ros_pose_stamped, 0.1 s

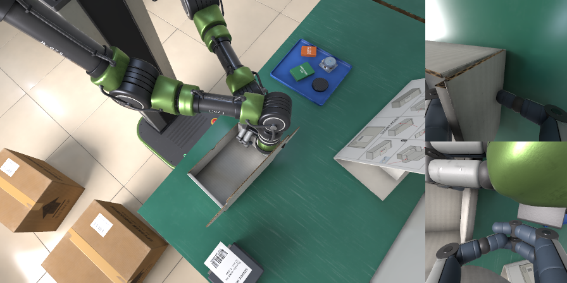R 545 53 77, -2 42 -91, -21 89 41, 0, tips 0 5 121, 12 4 131, -12 4 131. L 478 16 16, 11 -42 -90, 12 91 -40, 5, tips 0 8 125, 12 -13 130, -12 -13 130. Base. Camera 627 -229 846, -29 18 -94, 76 64 -11
right_pose: {position: {x: 0.5449, y: 0.0527, z: 0.0770}, orientation: {x: -0.106, y: 0.971, z: 0.213, w: 0.013}}
right_gripper: {position: 0.0000}
right_thumb: {thumb_x: 0.0000, thumb_y: 0.0054, thumb_z: 0.1212}
right_index: {index_x: 0.0115, index_y: 0.0038, index_z: 0.1307}
right_middle: {middle_x: -0.0115, middle_y: 0.0038, middle_z: 0.1308}
left_pose: {position: {x: 0.4780, y: 0.0164, z: 0.0160}, orientation: {x: 0.050, y: 0.974, z: -0.210, w: 0.065}}
left_gripper: {position: 0.0046}
left_thumb: {thumb_x: 0.0000, thumb_y: 0.0083, thumb_z: 0.1253}
left_index: {index_x: 0.0115, index_y: -0.0135, index_z: 0.1302}
left_middle: {middle_x: -0.0115, middle_y: -0.0134, middle_z: 0.1304}
base: {forward: 0.0000, left: 0.0000, turn_left: 0.000}

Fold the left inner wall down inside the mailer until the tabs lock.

right_pose: {position: {x: 0.5437, y: 0.0517, z: 0.0637}, orientation: {x: -0.108, y: 0.968, z: 0.226, w: 0.007}}
right_gripper: {position: 0.0004}
right_thumb: {thumb_x: 0.0000, thumb_y: -0.0051, thumb_z: 0.1296}
right_index: {index_x: 0.0115, index_y: 0.0037, index_z: 0.1301}
right_middle: {middle_x: -0.0115, middle_y: 0.0037, middle_z: 0.1296}
left_pose: {position: {x: 0.4776, y: 0.0157, z: 0.0147}, orientation: {x: 0.050, y: 0.974, z: -0.213, w: 0.063}}
left_gripper: {position: 0.0078}
left_thumb: {thumb_x: 0.0000, thumb_y: 0.0101, thumb_z: 0.1250}
left_index: {index_x: 0.0115, index_y: -0.0155, index_z: 0.1302}
left_middle: {middle_x: -0.0115, middle_y: -0.0154, middle_z: 0.1304}
base: {forward: 0.0000, left: 0.0001, turn_left: 0.000}
